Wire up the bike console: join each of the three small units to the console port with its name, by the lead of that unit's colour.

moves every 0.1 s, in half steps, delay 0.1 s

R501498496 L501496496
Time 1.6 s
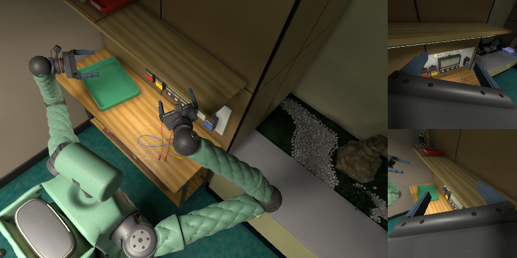C558 R503694401482516597589461523110e604766326 L415722464593515533531515406110e331828480

B500503500
B500510500
B500519500
L492500502 B501528500
B501536499
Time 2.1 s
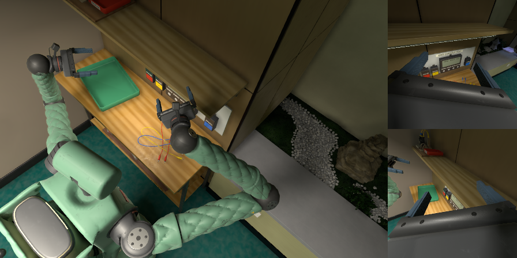C558 R498694405482516597589461523110e599766332 L411721468593515533531516406110e326829485

B501543499
B501547500
B501551500
R500496494 B501553500
B501553500
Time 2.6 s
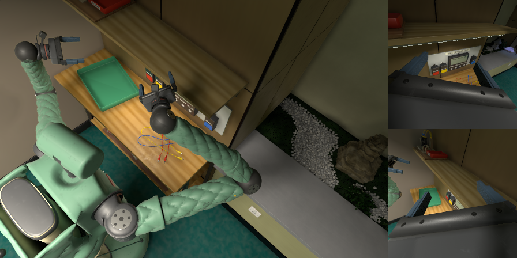C558 R482694422482517597589461523110e585766345 L394722485593515533530515406110e313829499

B501550500
B501544500
B501539500
B501531500
B501524500
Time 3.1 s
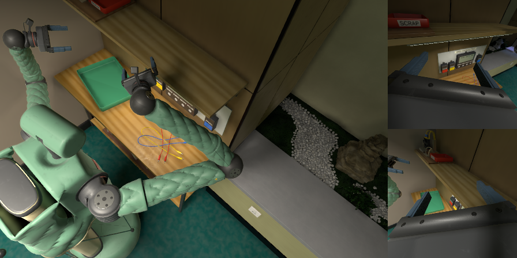C558 R465694439482517597589461523110e567766362 L377722502593515533530515406110e294828517

B501514500
hold
hold
hold
hold
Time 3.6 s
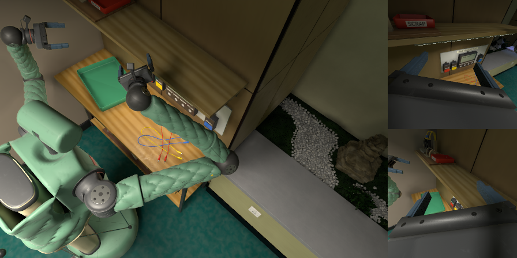C558 R462694442482516597589461523110e563767367 L374721505593515533530515406110e290827522

hold
hold
hold
hold
hold
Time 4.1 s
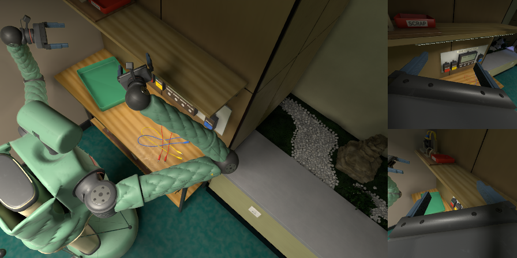C558 R461694442482517597589461523110e562766367 L374722506593515533530515406110e290828521

hold
R503502495497502499460 L499492492502504499460
R506508492493504498460 L502486487502508499460
R514518485488506495460 L505474475504512499460
R525530479483510493460 L507462464506520500460
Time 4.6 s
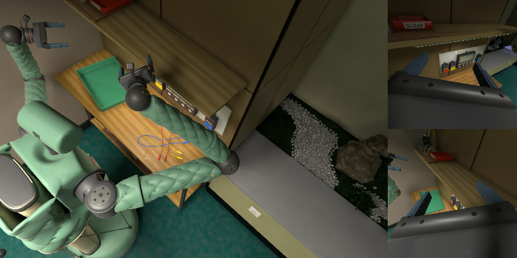C558 R462695442485520597589461522098e563765366 L374720504595514529527516405095e291827522

R534540474476512491460 L509450451511528501460
R538548469471516488460 L511442442512532498460
R541550466469518487460 L510438440512536498477
R543554465467518488475 L510436438512538498500
R542554468467518488500e509480449 L510434440512538498500
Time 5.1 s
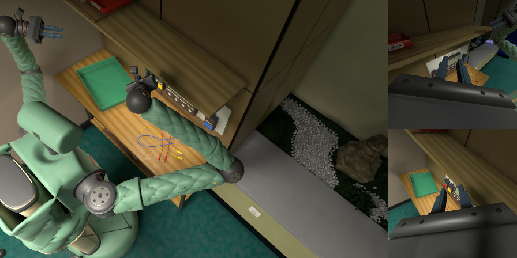C558 R472708435500544590588458520022e565760355 L377706491599512503500525403022e289815526

R541552466467518488500e506462429 L510436440512536498500
R545552463467518488500e503454417 L509434436512538498500
R543548459467518488500e502450413 L506436435512538498500
R542542459469516489500e496450415 L506442441510534499500e508442512
R539534458472514490500e491450419 L506446448510532499500e511446515
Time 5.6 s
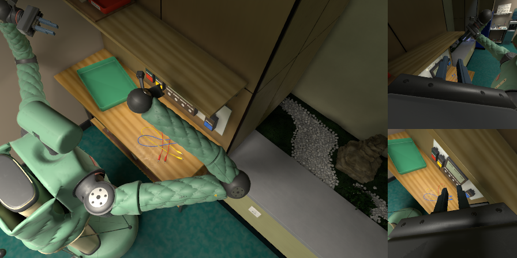C558 R483722426520567571587454519022e566749335 L379690475595513472469536412022e289796531

R539526452472514492500e488454418 L507450451508528499500
R541516445473514494500e486458423 L512458452508522504500
R543510438473512494500e484464423 L518464450506518506500
R544502427473512494500e479462414 L524468450506512511500e580442533
R548498420473512496500e472462406 L528474451507506517500e605438533
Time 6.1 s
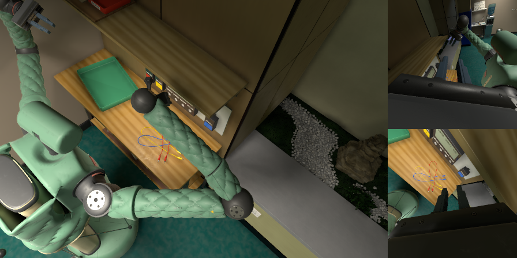C558 R496728411534582546586453521022e561734307 L383678462586520453448539424022e301775537

R550498419474512498500e471468404 L534480449507502521500e619430531
R551504423477512499500e471480409 L541486445506496525500e597420519
R551512429479510500500e474496414 L547490445507492529500e571408505
R552528439487508504500e486530423 L549488442508490531500e562396497
R556546453497504509500e496562428 L550490440507488534500
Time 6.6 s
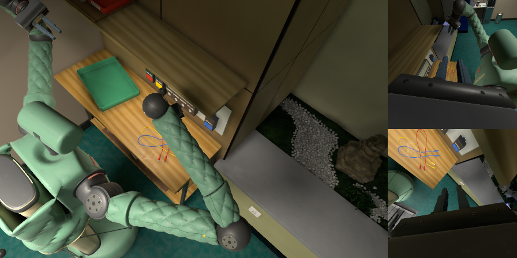C558 R508730393537589527588457522022e555729286 L393675450580541457443532425022e321756541

R557570473507502515500e501586426 L552496441507486535500
R553584494516500518500e495590426 L551504450507484534500
R544592511523498520500 L545520464504482532500
R531592524527498519500 L534536481502480527500
R517596541529498518500 L527556498500474525500
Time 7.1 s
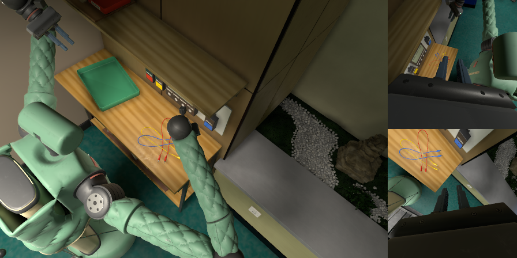C558 R522751390523590537593469517022e552750265 L407678437568567470446518418022e335730536

R508594552531496517500 L520570510499470523500
R506592557533496519500 L518576517499470523500
R508594558533498519500 L520580517499470523500
R510592556533498517500 L523580514499470521500
R507594554533496517500 L521580514499470521500
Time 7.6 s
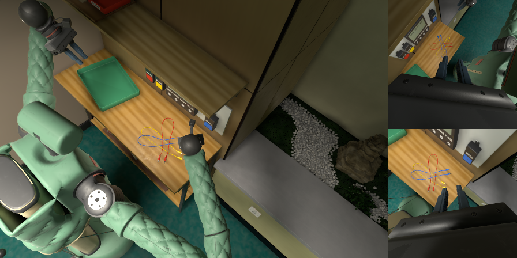C558 R526777404508579561597481512022e548767252 L414697440557581486467508406022e335727535

R505592555533496519500 L519580519498470520500
R504586553531498517500 L516578524499472517500
R503576549528498514500 L514580536499478511500e482534510
R502560539523498512500 L510580545497484505500
R500540527518498509500 L508580556497490499500
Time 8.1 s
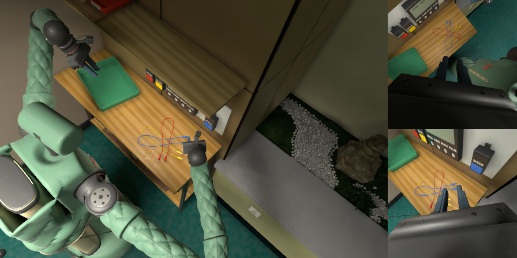C558 R529801417496560580599493511022e545775248 L420720447546589498490503401022e332731536

R499524517510500505500 L508578565499494492500
R499510509 L509578568498496488500
L507580569498498488500
R497496499 L507580569500498487500e413584492
L510580570500498487500
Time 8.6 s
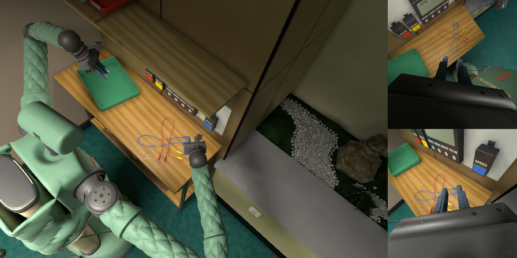C558 R529806420494554584599495511022e546777249 L424744467554584498495501400022e310758538

L508580571500498487500
L509582573500498487500
L508580571500498487500
L511580572498498488500
L511580572498498488500
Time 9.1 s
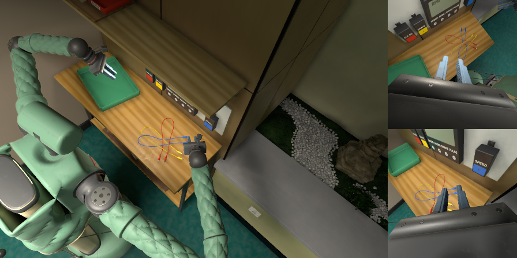C558 R529806420494554584599495511022e546777249 L427765484562578499496501400022e291772533

L510578570500498487500
L508578571500498487500
L509580573500496485500
L511582572500496485500
L511582572500498487500
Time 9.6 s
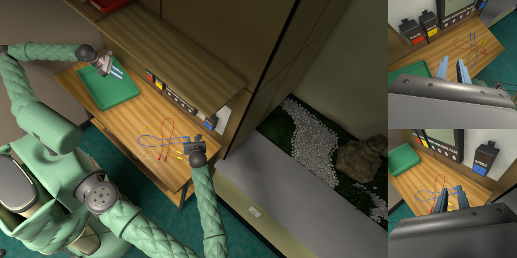C558 R529806420494554584599495511022e546777249 L430787503571570499498500400022e272780522

L509576568498498488500
L509572567498498488500
L507562554499498490500
L506550544500498494500
L503532530501498496500
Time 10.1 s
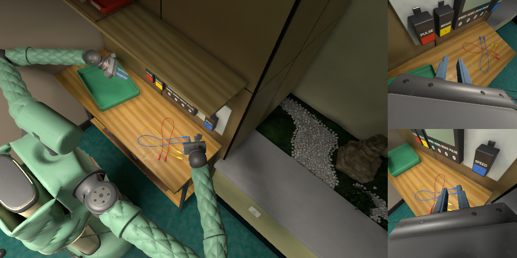C558 R529806420494554584599495511022e546777249 L433807521578563499500499400022e265782517

L503516516
L500506506501498497500
hold
L497496497500500500500
hold
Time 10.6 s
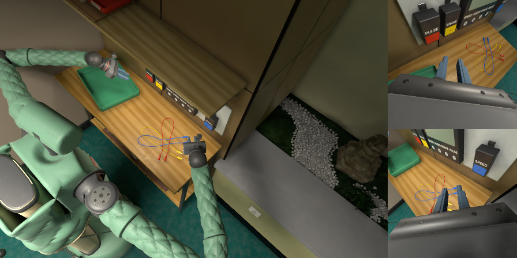C558 R529806420494554584599495511022e546777249 L433810524579561500501499400022e264783517

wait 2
L499498498
R497496499 L499496498
hold
R497496497 L497496497
L497496497
hold
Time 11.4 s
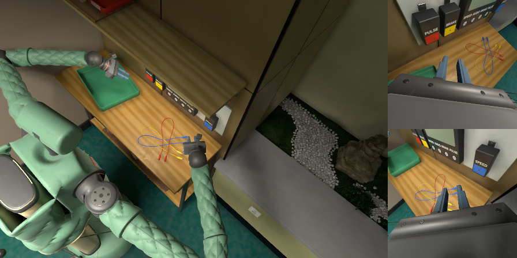C558 R529806420494554584599495511022e546777249 L433810524579561500500499400022e264783517

hold
R500502506500502500500
R500508515499508503500
R502518531495516504500
R503530549489526506500e549498581
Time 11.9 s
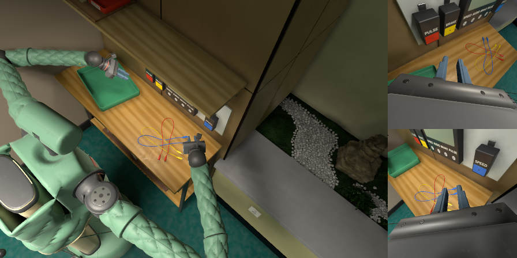C558 R529807422495555584600496508022e547777251 L433810524579561500500499400022e264783517

R506538563487532506500e555498606
R505540568487536504500e559502620
R505540568487538504500e556506627
R504538566487536506500
R504540564485536507500
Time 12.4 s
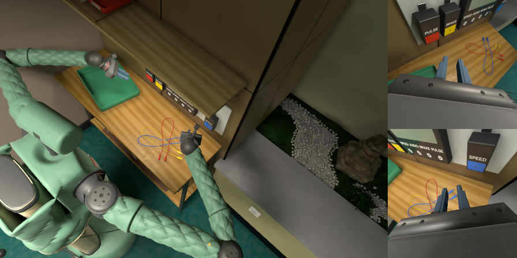C558 R531818440517565574597501477022e563777282 L433810524579562500500499400022e264783517

R502542565485538507500
R501542563485538507500
R499542557485536507500
R487546538487536506500e511514618
R473552515489536506500 Le506500506
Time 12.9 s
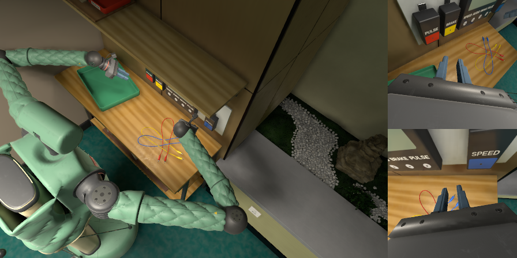C558 R532829456533575558586502448022e569781311 L433810524579561500500499400022e264783517

R461554496494534500500
R455554485500530494500
R452560482508530487500
R455558483515528481500
R457560484517526482500
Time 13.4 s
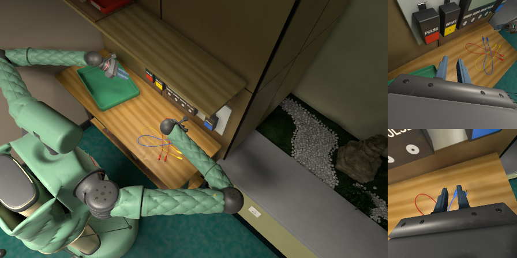C558 R520846456553573543564499423022e568793335 L433810524579561500500499400022e264782516

R467564488514526485500e483566564
R478564490507522489500e484554555
R491552492503516495500e490524541
R500532494500510500500e495506525
R501510496
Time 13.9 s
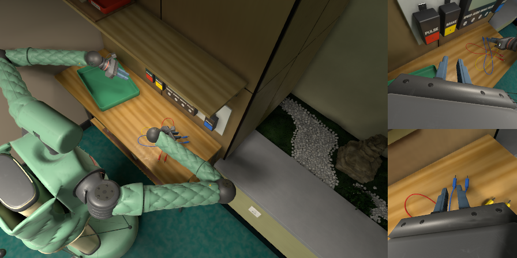C558 R514861454567564538549500413022e565803346 L433810524579561500500499400022e264782517

hold
hold
R502498499
R509504503500504500500e500484515
R521510508500508500500e502466525
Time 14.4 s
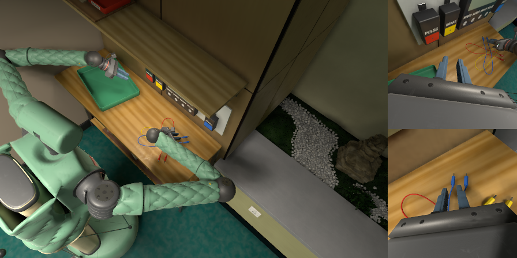C558 R514862454567564536547500412022e565803347 L433810524579561500500499400022e264782517

R535516516500512500500e499480523
R542524518500514500500e497504516
R538526515500512500500
R530526509500508500500
R518520505
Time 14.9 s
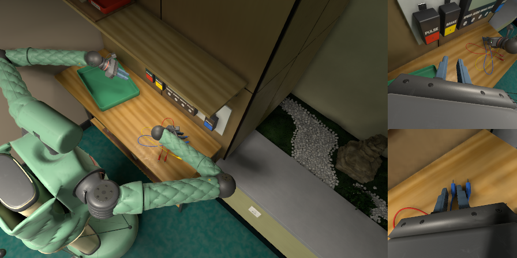C558 R524869458571564529538500407022e565801351 L433810524579561500500499400022e264782517

R509514501
R504504499
hold
R501498497500500500478
hold
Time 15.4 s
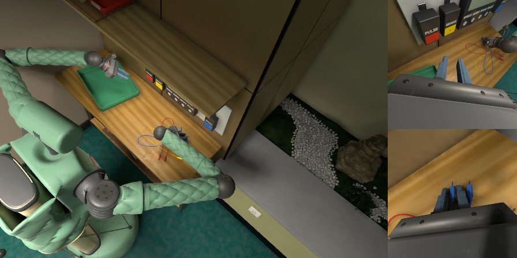C558 R526872459571564528537500407022e565802351 L433810524579561500500499400022e264782516

hold
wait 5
R501498497
hold
hold
hold
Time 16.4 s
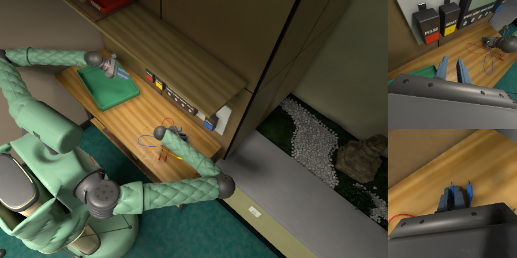C558 R526872459571564528537500407011e565802351 L433810524579561500500499400022e264782517

hold
R499484498
R496468501502498499500
R487444513502494499500e502476512
R474428525500490500500e500464527
R458420541500486500500e497460543
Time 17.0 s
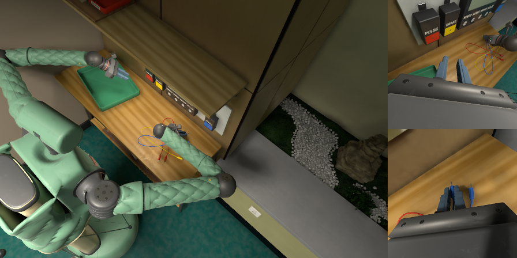C558 R524864461571564531540500408011e565799351 L433810524579561500500499400022e264782516

R449422550500482500500e492462553
R446424553500480500500e490466554
R444424554500480500500e487466557
R442428556500480500500e485464559
R440434561500480500500e482470562
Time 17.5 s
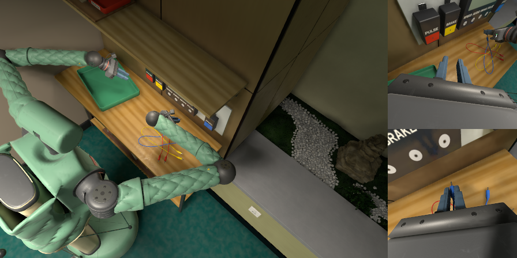C558 R509842477564564543556500417011e563786367 L433810524579561500500499400022e264782517

R437448564502480499500e477480566
R434460570502480499500e473484572
R433468574500480500500e471488572
R437472573501480502500e468488569
R454478565503484501500e473490555
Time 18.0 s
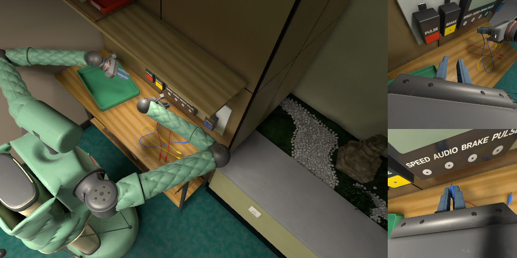C558 R493832494556564552568499427011e557781381 L433810524579561500500499400022e264782517

R473486555502488499500
R495488535
R507496517500498500500
R508498506
hold
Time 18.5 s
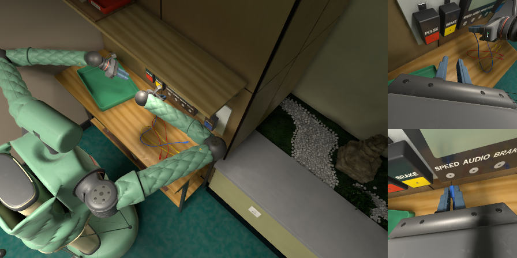C558 R490830505552564557574500432011e553779390 L433810524579561500500499400022e264782517

hold
hold
R502498499
R506498504
R511496509501502502500
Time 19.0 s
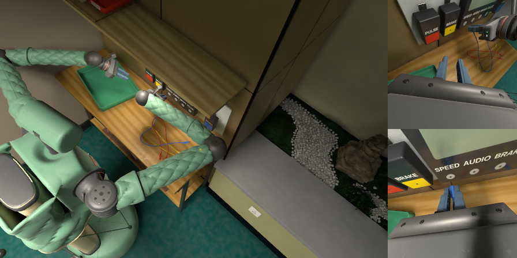C558 R490830506552564557574500432011e553779390 L433810524579561500500499400022e264782517

R515496514
R515496514500502500500
R513496513
R508496506
hold
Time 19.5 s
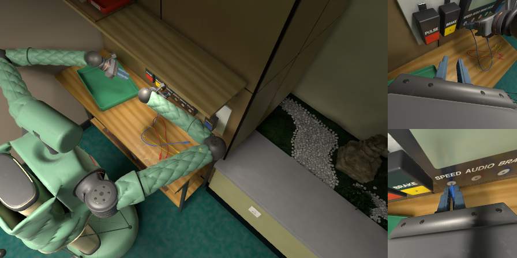C558 R493831510552565555573500431011e553780390 L433810524579561500500499400022e264782517

hold
hold
R506496504502500499500
R512496511503500497500
R514496512
R515496514e496496508
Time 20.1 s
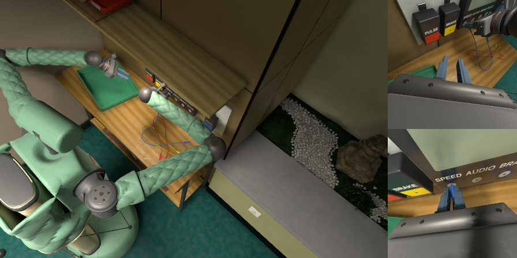C558 R494831511553564556573500431011e553780390 L433810524579561500500499400022e264782517

R511496509504500499500
R509496508
R504496501504500499500
R499496496502500499500
R498496494
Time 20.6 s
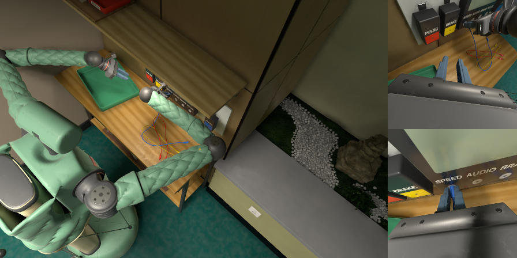C558 R495831511552564556573500432011e553779390 L433810524579561500500499400022e264783517

R496496495500500500500
hold
hold
R498496494500500500511
hold
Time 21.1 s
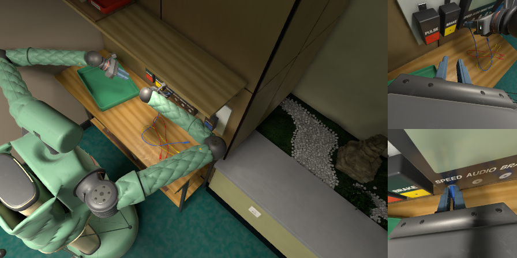C558 R495831511553564556573500431011e553779390 L433810524579561500500499400022e264783517

hold
hold
R499496496
R496488493
R491478486
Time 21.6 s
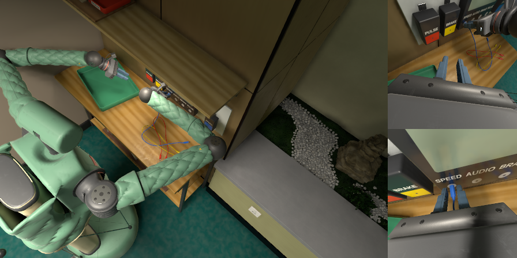C558 R494830511553564556573500431022e553779390 L433810524579561500500499400022e264783517

R492472469502502499500
R496474449502504499500
R512494427502508499500e518498465
R530516411501512497500
R540530401501514497500
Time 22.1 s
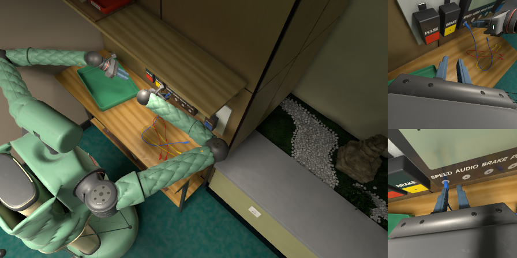C558 R494826501555563555571500429022e556777385 L433810524579561500500499400022e264783517

R541536399501514497500
R539542399501514497500e525528433
R538546402502514499500e522526432
R536554404500514500500e523534428
R536560404498514501500e520538426
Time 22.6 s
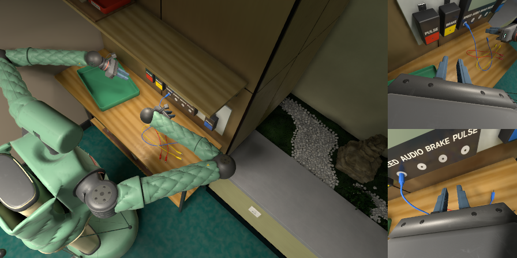C558 R504837474562561549561501421022e563783366 L433810524579561500500499400022e264782517

R537562406499514503500e516536426
R535564407497514503500e512538427
R534564416497516503500e508540434
R527564428499516503500e504538448
R518554450499514503500e500530473
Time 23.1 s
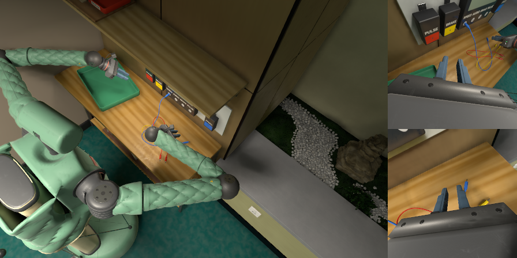C558 R513854450567563539551500414022e567793345 L433810524579561500500499400022e264782516

R510538472498510501500
R505520488500506500500
hold
hold
hold
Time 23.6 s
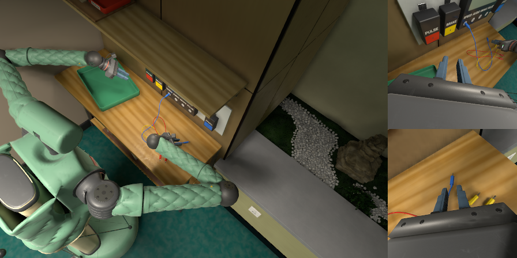C558 R516863443569564534544500410022e567798341 L433810524579561500500499400022e264782517

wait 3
R500496500
hold
R499498498
hold
R501498497500500500503
R509502501500502500500
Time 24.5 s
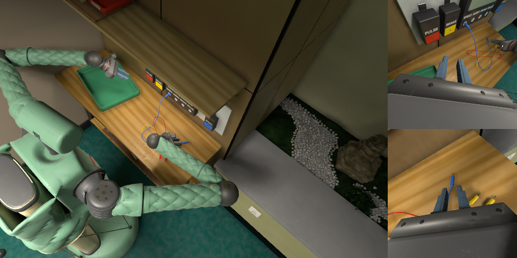C558 R516863444569564534544500410022e567798341 L433810524579561500500499400022e264782517

R520508508
R535518516500502500500
R543524518500504500500
R538526515
R526526510e499502504
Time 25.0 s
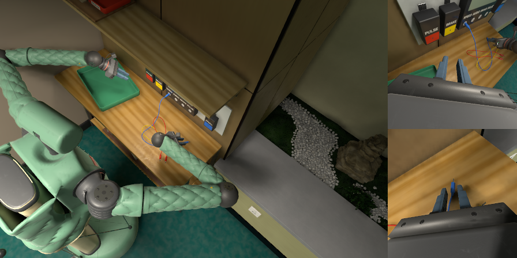C558 R525868448570564532541500409025e567799340 L433810524579561500500499400022e264782517

R514520506e499504504
R509512501e497506505
R504506499
hold
R499500498500500500475
hold
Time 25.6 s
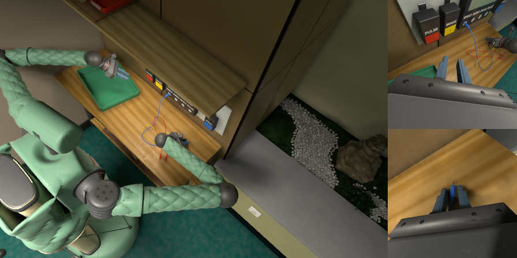C558 R527872449570564532541500409025e567800340 L433810524579561500500499400022e264782516

hold
hold
hold
hold
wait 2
R501484497
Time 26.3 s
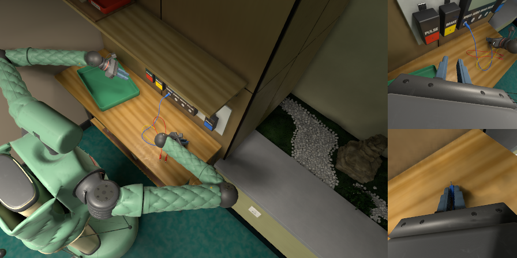C558 R527872449570564532541500409011e567800340 L433810524579561500500499400022e264782517

R504464499501498502500
R510432497500490500500
R517408494500484500500e512440458
R527394491500478500500e511430438
R535390491500472500500e508430415
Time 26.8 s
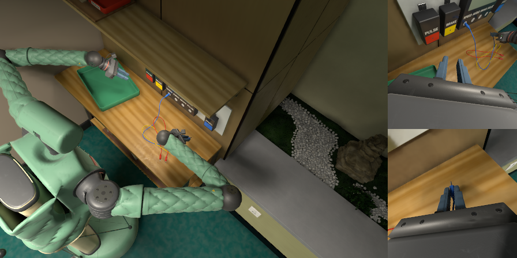C558 R530857449567564537549500413011e568792334 L433810524579561500500499400022e264782516

R544396488502470499500e502436403
R551406488502470499500e498444402
R558426492500474500500e494456409
R561446499500478500500
R549470507502486499500
